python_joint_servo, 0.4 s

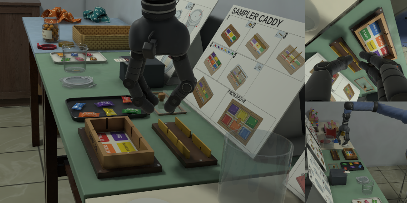R joints 93 48 -86 106 -83 6 -14, 769 -221 116, 8 20 -98, -95 30 -1, 15, tips 0 -20 177, 15 18 178, -15 18 178. Torso joints 596. Camera 735 -1021 390, 2 95 -32, 100 0 6
arm.servo_j([1.625, 0.831, -1.497, 1.848, -1.457, 0.100, -0.236])
arm.gripper.move(0.015)
arm.move_thumb(0.000, -0.020, 0.177)
arm.move_index(0.015, 0.018, 0.178)
arm.move_middle(-0.015, 0.018, 0.178)
torso.move(0.596)

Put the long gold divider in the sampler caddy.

arm.servo_j([1.788, 0.623, -1.813, 1.725, -1.412, 0.158, -0.740])
arm.gripper.move(0.016)
torso.move(0.598)
